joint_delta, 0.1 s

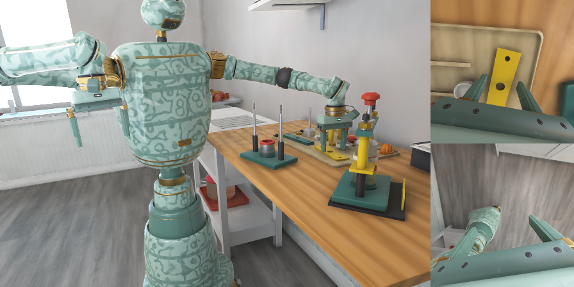R joints 135 81 -119 134 -116 113 -165, 326 -335 1080, 1 0 -100, 0 -100 0, 110. L joints 73 53 -73 75 109 -102 -157, 536 396 916, 1 0 -100, -49 -87 0, 64. Torso joints 353. Base. Camera 1056 -507 1241, -78 56 -28, 60 80 -7

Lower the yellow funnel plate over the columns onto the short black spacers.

L485492501488484519488500 B500500500
